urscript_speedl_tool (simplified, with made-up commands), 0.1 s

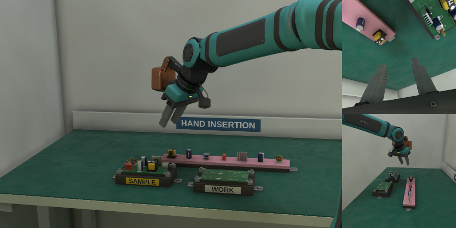R -13 346 1338, -40 85 33, -65 -1 -76, 40. Camera 491, -1 24 97, 100 2 0

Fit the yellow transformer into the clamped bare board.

speedl(in_tool([0.066, -0.075, 0.130, -0.55, -0.35, -0.70]), a=5)
rq_move(162)
